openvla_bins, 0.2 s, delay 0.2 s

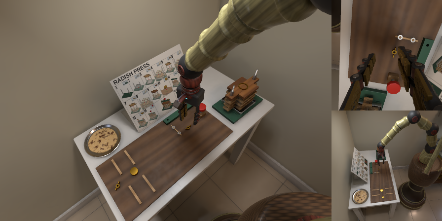R 103 31 783, 8 62 78, -80 -42 42, 47. Camera 801, -8 -62 -78

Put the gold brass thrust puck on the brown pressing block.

99 152 125 128 122 122 91
